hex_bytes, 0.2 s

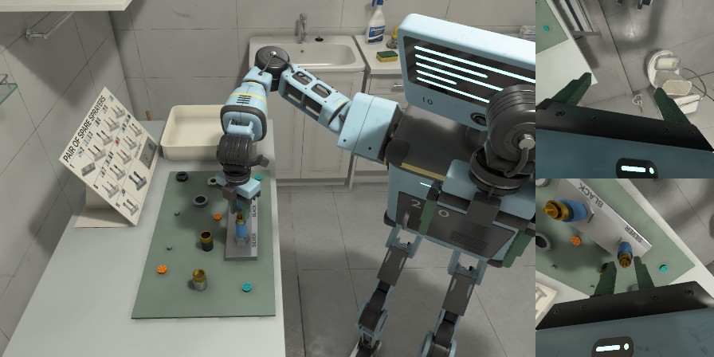R -78 770 779, 0 100 0, 81 0 -59, 32. L 297 462 404, 0 100 0, 85 0 -52, 110. Base. Camera 912, 0 64 77, 100 0 0

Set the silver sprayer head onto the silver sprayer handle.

7498067988007FF70BB67800800800800800800000800800800
